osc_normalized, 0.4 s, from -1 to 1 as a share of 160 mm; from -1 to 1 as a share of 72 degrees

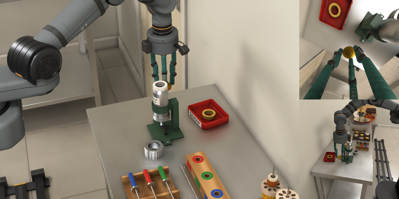R 621 244 113, 1 0 -100, -26 -97 -1, 44. Camera 230 -1125 1031, 20 80 -57, 96 -27 -5

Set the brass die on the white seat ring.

[-0.042, -0.099, 0.563, 0.001, 0.001, -0.081, 0.45]
